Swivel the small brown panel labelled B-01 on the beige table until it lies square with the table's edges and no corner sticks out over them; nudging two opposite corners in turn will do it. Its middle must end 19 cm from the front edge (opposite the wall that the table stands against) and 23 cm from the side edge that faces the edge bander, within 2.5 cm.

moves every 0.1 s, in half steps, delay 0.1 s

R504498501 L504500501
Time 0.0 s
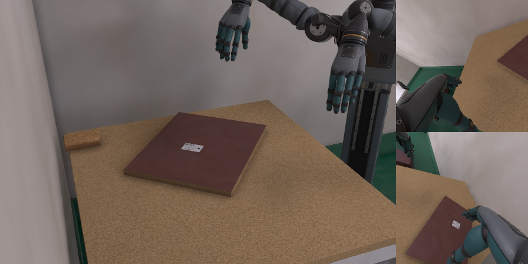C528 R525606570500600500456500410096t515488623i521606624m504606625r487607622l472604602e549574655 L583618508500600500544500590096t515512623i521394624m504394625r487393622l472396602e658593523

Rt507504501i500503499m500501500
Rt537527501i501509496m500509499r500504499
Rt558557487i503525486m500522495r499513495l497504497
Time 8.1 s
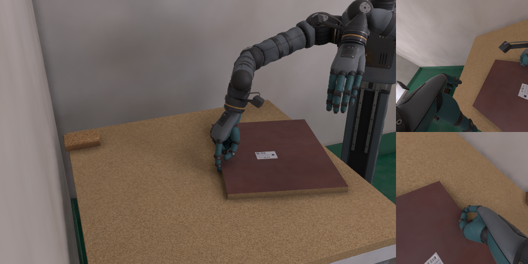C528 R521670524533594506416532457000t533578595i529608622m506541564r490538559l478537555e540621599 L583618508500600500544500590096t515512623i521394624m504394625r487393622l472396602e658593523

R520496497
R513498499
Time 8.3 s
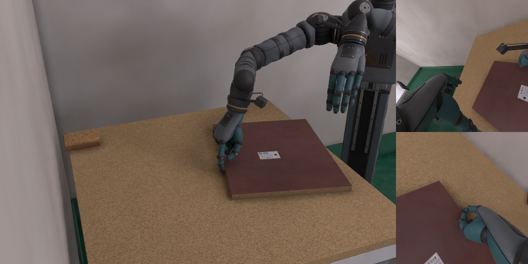C528 R523670524533594507416533456000t533578595i529608622m506541564r490538559l478537555e541621598 L583618508500600500544500590096t515512623i521394624m504394625r487393622l472396602e658593523

R496496499
R483488500
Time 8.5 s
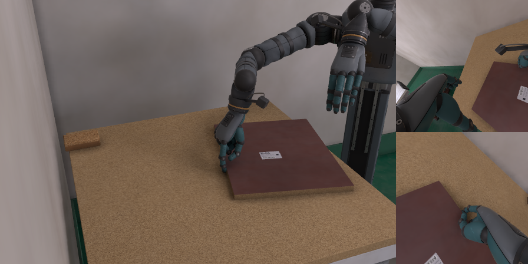C528 R524670523534594508417533456000t533578595i529607622m506541564r490538559l478537555e541621598 L583618508500600500544500590096t515512623i521394624m504394625r487393622l472396602e658593523

R490470511498496499500
R502456529496496499500i500504499
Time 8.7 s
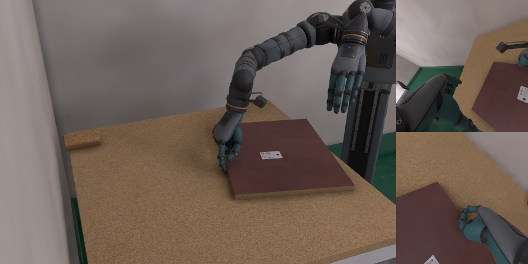C528 R522669523534594508417534456000t533578595i530602623m506541564r490538559l478537555e541621597 L583618508500600500544500590096t515512623i521394624m504394625r487393622l472396602e658593523

R513452558496498499500i499508498
R523454583494498498500i499508498 L504498501
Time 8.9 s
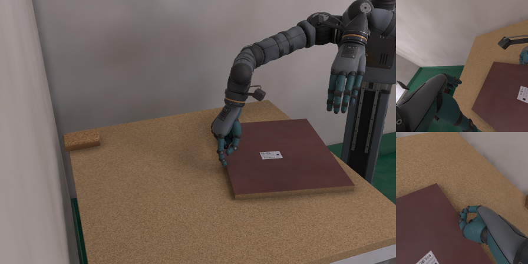C528 R522664526534594507418533454000t533578595i530602623m506541564r490538559l478537555e539619600 L583618508500600500544500590096t515512623i521394624m504394625r487393622l472396602e658593523

R527464595494498498500
R527476600494496498500
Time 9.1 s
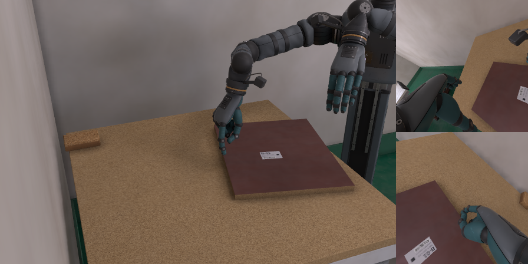C528 R524659535534594505418533453000t533578595i529608622m506541564r490538559l478537555e536619610 L583618508500600500544500590096t515512623i521394624m504394625r487393622l472396602e658593523

R529486600494496498500
R528492602495498496500
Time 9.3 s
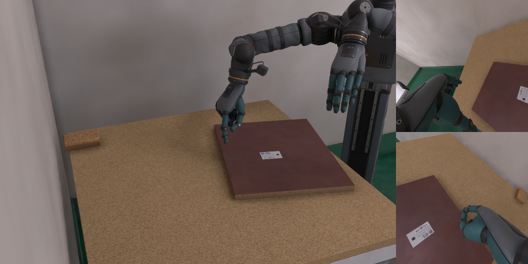C528 R526656546535594503419532451000t533578595i529609622m506541564r490538559l478537555e534617623 L583618508500600500544500590096t515512623i521394624m504394625r487393622l472396602e658593523

R526498602495498496500 L504500501
R528500602494496498500
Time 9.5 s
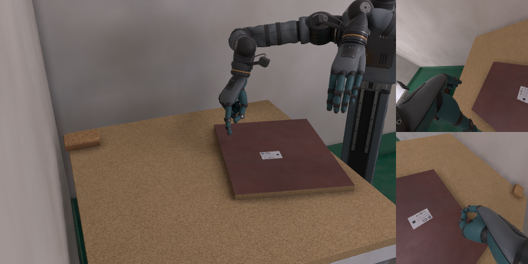C528 R529656557535594502420531449000t533578595i529609621m506541564r490538559l478537555e534613636 L583618508500600500544500590096t515512623i521394624m504394625r487393622l472396602e658593523

R528504602494496498500
R527508595497498497500e549424586
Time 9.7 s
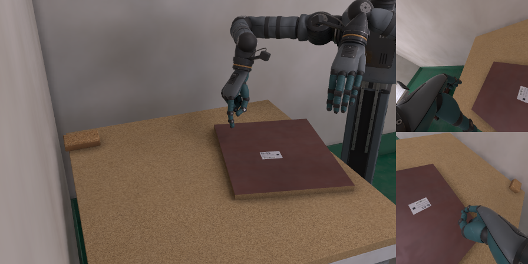C528 R532656568536593500420530448000t533578595i529609621m506541564r490538559l478537555e537605649 L583618508500600500544500590096t515512623i521394624m504394625r487393622l472396602e658593523

R517504558
R506500517498500499500
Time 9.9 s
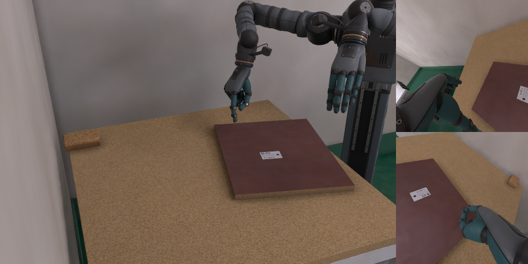C528 R535657579537593499421530446000t533578595i529609621m506541564r490538559l478537555e543596660 L583618508500600500544500590096t515512623i521394624m504394625r487393622l472396602e658593523

hold
hold
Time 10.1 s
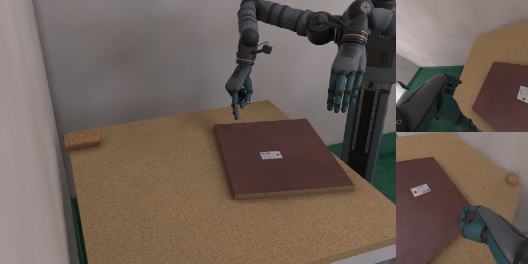C528 R536657581537593498421530446000t533578595i529609621m506541564r490538559l478537555e545594662 L583618508500600500544500590096t515512623i521394624m504394625r487393622l472396602e658593523

hold
hold
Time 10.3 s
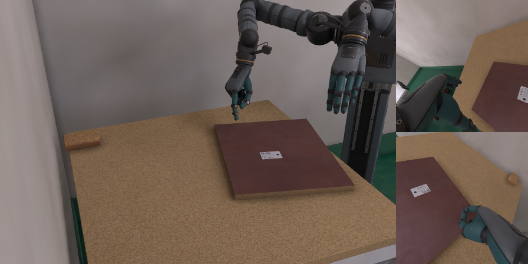C528 R536657581537593498421530446000t533578595i529609621m506541564r490538559l478537555e545594662 L583618508500600500544500590096t515512623i521394624m504394625r487393622l472396602e658593523

R499498502
R497500501
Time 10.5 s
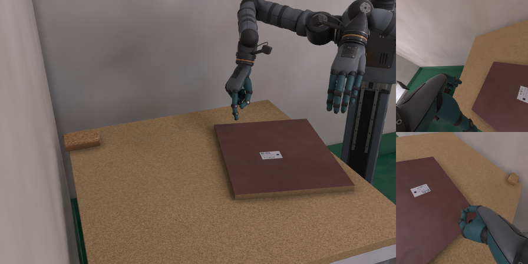C528 R536657581537593498421530446000t533578595i529609621m506541564r490538559l478537555e545594662 L583618508500600500544500590096t515512623i521394624m504394625r487393622l472396602e658593523

hold
hold
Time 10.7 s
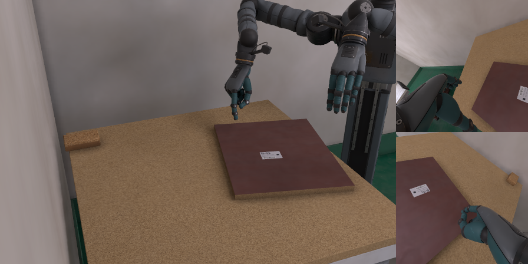C528 R535657581537593498421530446000t533578595i529609621m506541564r490538559l478537555e545594662 L583618508500600500544500590096t515512623i521394624m504394625r487393622l472396602e658593523

hold
R513506545498498499500
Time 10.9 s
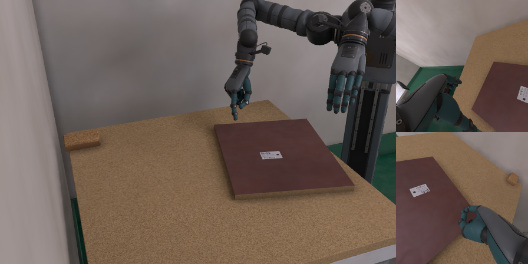C528 R535657581537593498421530446000t533578595i529609621m506541564r490538559l478537555e545594662 L583618508500600500544500590096t515512623i521394624m504394625r487393622l472396602e658593523

R524516586496498499500
R527520593494498498500
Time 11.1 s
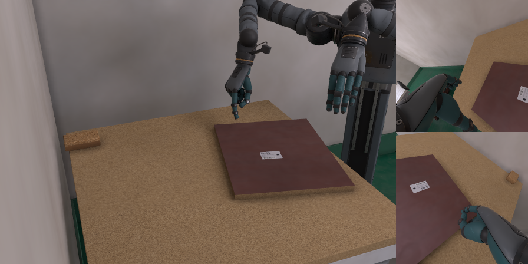C528 R536658587537593498422530445000t533578595i529609621m506541564r490538559l478537555e548591665 L583618508500600500544500590096t515512623i521394624m504394625r487393622l472396602e658593523

R523522581494498498500e562468546
R516522561496498499500
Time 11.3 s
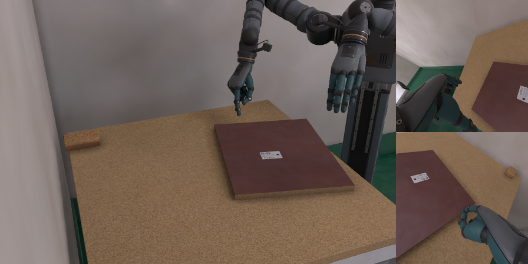C528 R539661597538592496423529444000t533578595i529609621m506541564r490538559l478537555e556584672 L583618508500600500544500590096t515512623i521394624m504394625r487393622l472396602e658593523

R513520541498498499500
R507512522
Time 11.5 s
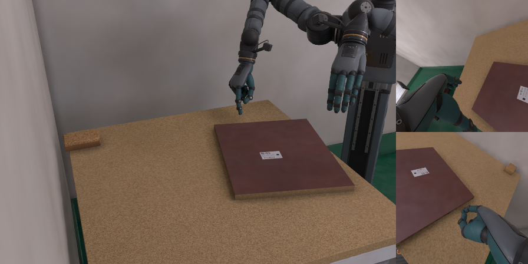C528 R541663603539592495423529443000t533578595i529609621m506541564r490538559l478537555e562582676 L583618508500600500544500590096t515512623i521394624m504394625r487393622l472396602e658593523

hold
hold
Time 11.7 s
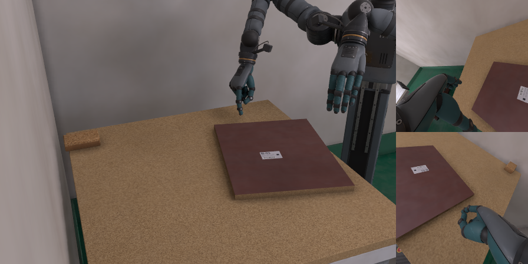C528 R541664605539592495423529443000t533578595i529609621m506541564r490538559l478537555e564581677 L583618508500600500544500590096t515512623i521394624m504394625r487393622l472396602e658593523

R507516492500498500500
R511532483500496500500
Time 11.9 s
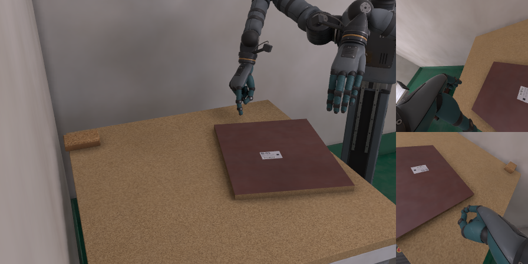C528 R541665605538592495423529443000t533578595i529609621m506541564r490538559l478537555e564581677 L583618508500600500544500590096t515512623i521394624m504394625r487393622l472396602e658593523

R510528480
R506518479
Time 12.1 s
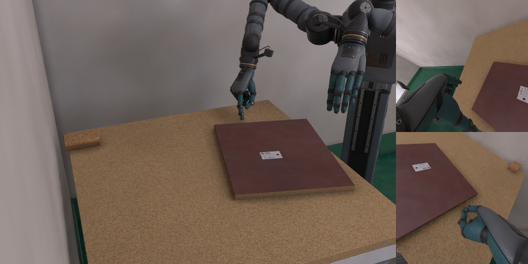C528 R542669602539592496424529441000t533578595i529609621m506541564r490538559l478537555e560583675 L583618508500600500544500590096t515512623i521394624m504394625r487393622l472396602e658593523

R505508476
R504500472
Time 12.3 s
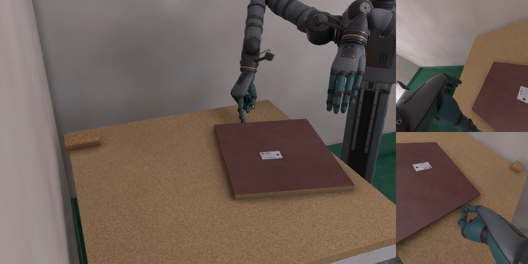C528 R542671600539592496424529442000t533578595i529609621m506541564r490538559l478537555e557585673 L583618508500600500544500590096t515512623i521394624m504394625r487393622l472396602e658593523

R502498467499500502500
R499500463
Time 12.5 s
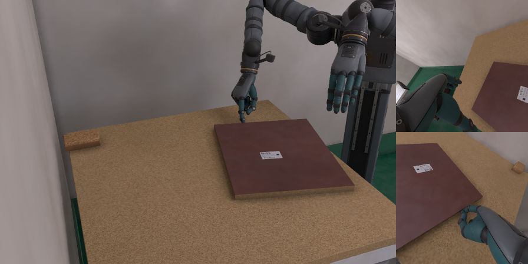C528 R542671597539592496424529442000t533578595i527608622m506541564r490538559l478537555e555586672 L583618508500600500544500590096t515512623i521394624m504394625r487393622l472396602e658593523

R499498451i503504499
R502498437497498501500i504505498
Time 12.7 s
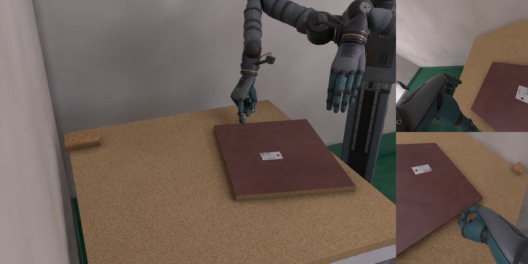C528 R542671593538592496423529443000t533578595i524604623m506541564r490538559l478537555e552589670 L583618508500600500544500590096t515512623i521394624m504394625r487393622l472396602e658593523

R503498424i504506498 L503502499
R503498416497498503500i505506498 L503500499
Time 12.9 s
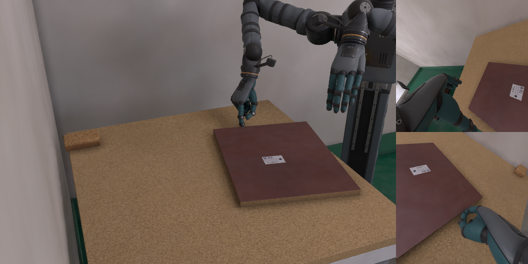C528 R541671586538592496423529443000t533578595i524605623m506541564r490538559l478537555e548592666 L583618508500600500544500590096t515512623i521394624m504394625r487393622l472396602e658593523

R506498415i506507497
R508498415496496500500i507508497
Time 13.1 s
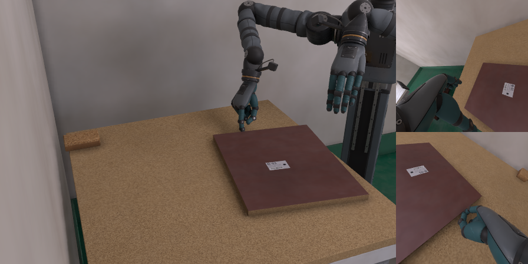C528 R541671577537593495423528443000t533578595i523606623m506541564r490538559l478537555e543598660 L583618508500600500544500590096t515512623i521394624m504394625r487393622l472396602e658593523

R508498415496496500500i508508497
R509498418i508507497
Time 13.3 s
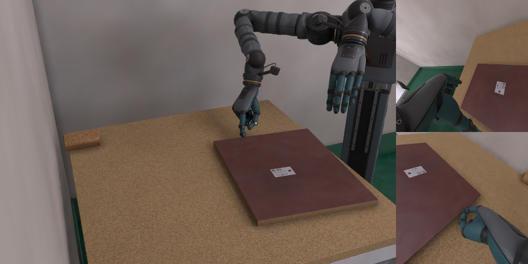C528 R541671568537593495423527443000t533578595i524608622m506541564r490538559l478537555e539604653 L583618508500600500544500590096t515512623i521394624m504394625r487393622l472396602e658593523

R511498425497498503500i509506497
R512498434i509504498
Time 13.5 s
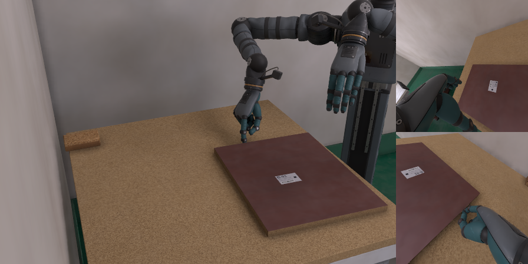C528 R542672560536593495422527443000t533578595i526611621m506541564r490538559l478537555e536609646 L583618508500600500544500590096t515512623i521394624m504394625r487393622l472396602e658593523

R512496445495496502500i510504498
R510496457i509502499
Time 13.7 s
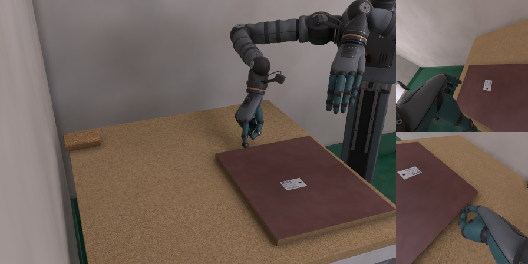C528 R542672554535593494422526443000t533578595i528612620m506541564r490538559l478537555e535613639 L583618508500600500544500590096t515512623i521394624m504394625r487393622l472396602e658593523

R509496469
R508496478
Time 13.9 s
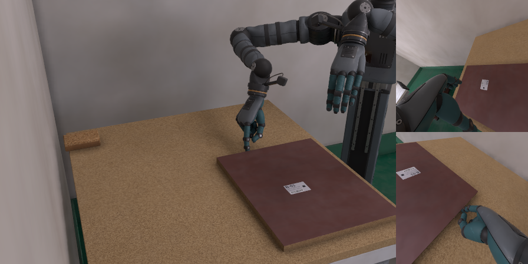C528 R542672550535593494422526443000t533578595i530612621m506541564r490538559l478537555e534615635 L583618508500600500544500590096t515512623i521394624m504394625r487393622l472396602e658593523

R508496484i506501499
R505494491i506500499
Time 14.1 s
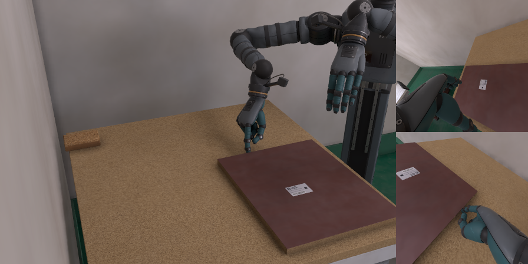C528 R543672548535593494422525443000t533578595i531612621m506541564r490538559l478537555e534616633 L583618508500600500544500590096t515512623i521394624m504394625r487393622l472396602e658593523

R501494509
R498488523
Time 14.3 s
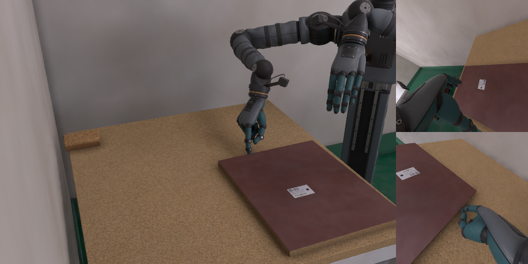C528 R543671547535593493422525442000t533578595i533612620m506541564r490538559l478537555e534617632 L583618508500600500544500590096t515512623i521394624m504394625r487393622l472396602e658593523

R497474525500492504500i498499500
R499456519500486511500i494498501
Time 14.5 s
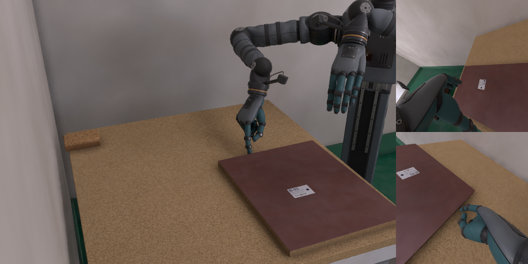C528 R542670550535594494423525441000t533578595i536612620m506541564r490538559l478537555e534615635 L583618508500600500544500590096t515512623i521394624m504394625r487393622l472396602e658593523

R502436524501482515500i494498501 L504500501
R505424534504478518500
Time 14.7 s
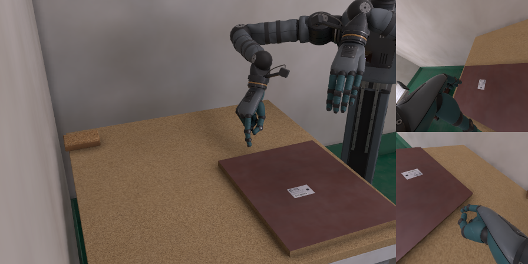C528 R542664552530595496426521436000t533578595i531611621m506541564r490538559l478537555e534613637 L583618508500600500544500590096t515512623i521394624m504394625r487393622l472396602e658593523

R507428539503476520500
R507436539502478518500
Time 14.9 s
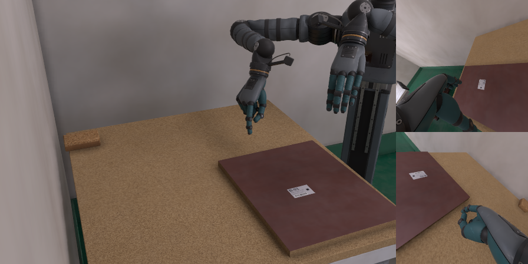C528 R542655556523597499430516430000t533578595i529610621m506541564r490538559l478537555e535610640 L583618508500600500544500590096t515512623i521394624m504394625r487393622l472396602e658593523

R507450533501484513500
R505464521501490509500
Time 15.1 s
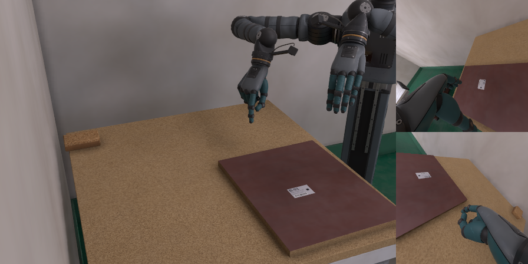C528 R542649561517599501435512425000t533578595i529610621m506541564r490538559l478537555e536607644 L583618508500600500544500590096t515512623i521394624m504394625r487393622l472396602e658593523

R505482510
R503494503500498500500
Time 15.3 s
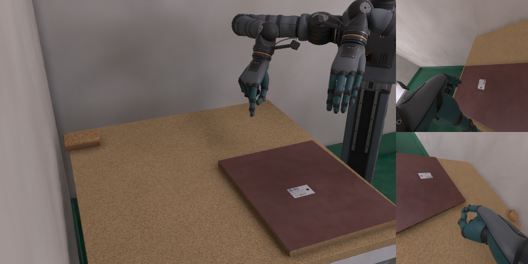C528 R542646563514599502437510423000t533578595i529610621m506541564r490538559l478537555e536606646 L583618508500600500544500590096t515512623i521394624m504394625r487393622l472396602e658593523

hold
hold
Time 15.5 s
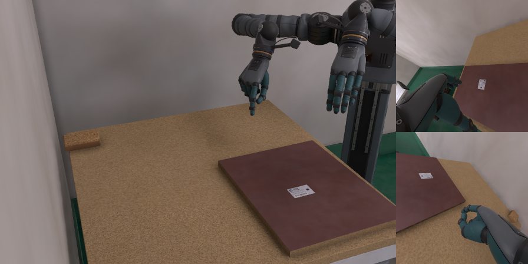C528 R542646563514599502437510423000t533578595i529610621m506541564r490538559l478537555e536605647 L583618508500600500544500590096t515512623i521394624m504394625r487393622l472396602e658593523

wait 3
R503500499
hold
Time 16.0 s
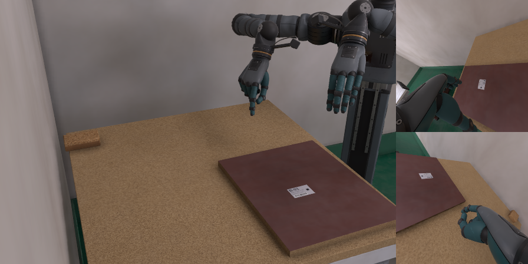C528 R542646563514599502437510423000t533578595i529610621m506541564r490538559l478537555e536605647 L583618508500600500544500590096t515512623i521394624m504394625r487393622l472396602e658593523

hold
hold
R488506485503498499500
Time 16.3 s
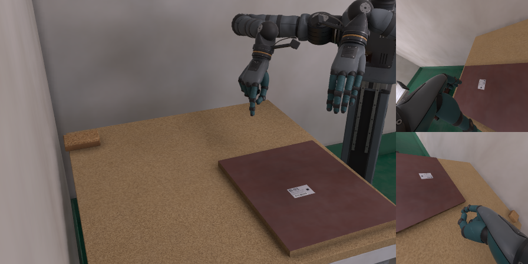C528 R542646562514599502437510423000t533578595i529610621m506541564r490538559l478537555e536606646 L583618508500600500544500590096t515512623i521394624m504394625r487393622l472396602e658593523

R470516465505496498500
R453522448508496496500e485518443
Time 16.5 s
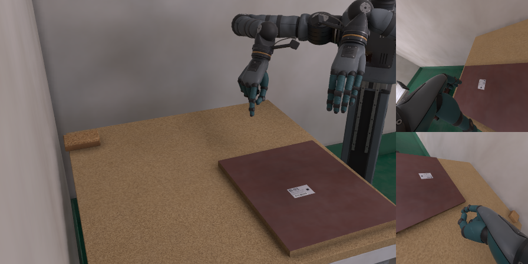C528 R541646561515599503438511423000t533578595i529610621m506541564r490538559l478537555e536606645 L583618508500600500544500590096t515512623i521394624m504394625r487393622l472396602e658593523

R442524438508496495500
R440524433506496496500
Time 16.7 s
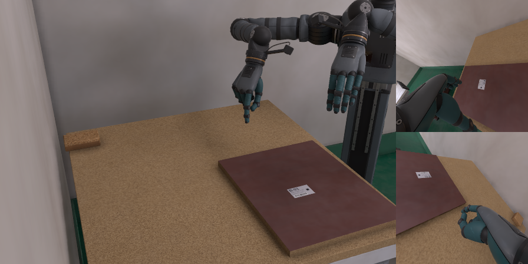C528 R536649556517598506439515422000t533578595i529610621m506541564r490538559l478537555e534608638 L583618508500600500544500590096t515512623i521394624m504394625r487393622l472396602e658593523

R440526433506494496500
R440526433508494496500
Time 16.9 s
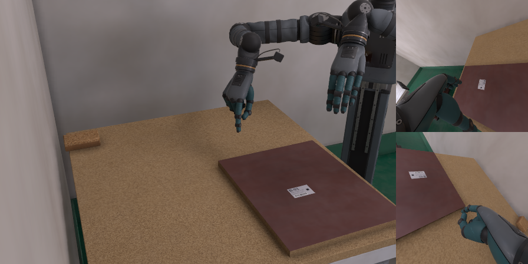C528 R529652548519598509441519422000t533578595i529610621m506541564r490538559l478537555e533611630 L583618508500600500544500590096t515512623i521394624m504394625r487393622l472396602e658593523

R442528433508496496500 L504498501
R446530439506496496500
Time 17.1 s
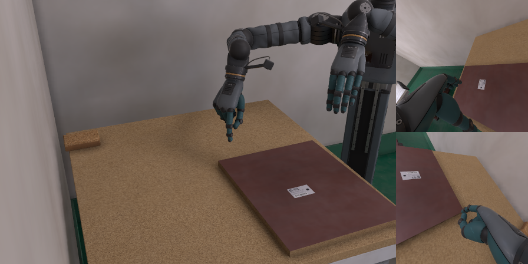C528 R522655540521597513443523421000t533578595i529610621m506541564r490538559l478537555e534613620 L583618508500600500544500590096t515512623i521394624m504394625r487393622l472396602e658593523

R451530448506496496500
R463528461504496500500
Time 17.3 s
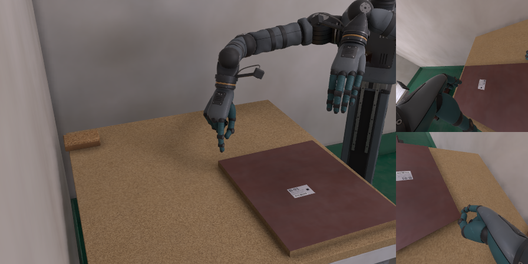C528 R516659533523596517445527421000t533578595i529610621m506541564r490538559l478537555e535614610 L583618508500600500544500590096t515512623i521394624m504394625r487393622l472396602e658593523

R477522475502498501500
R491512490
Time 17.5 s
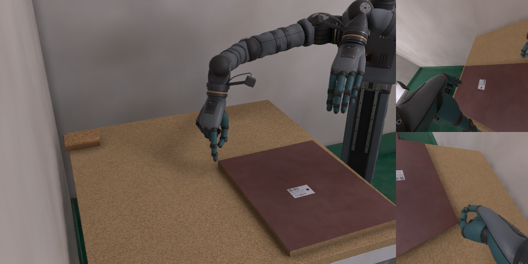C528 R511662529524595519447530420000t533578595i529610621m506541564r490538559l478537555e538615601 L583618508500600500544500590096t515512623i521394624m504394625r487393622l472396602e658593523

R498500499499500502500
hold
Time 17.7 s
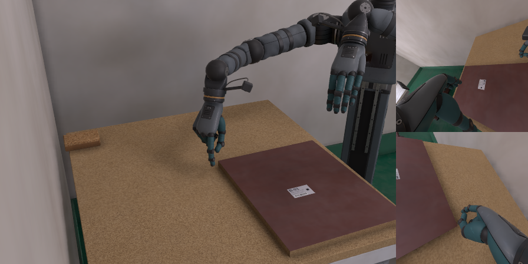C528 R509664527524595520447530421000t533578595i529610621m506541564r490538559l478537555e539615598 L583618508500600500544500590096t515512623i521394624m504394625r487393622l472396602e658593523

R504498501
hold
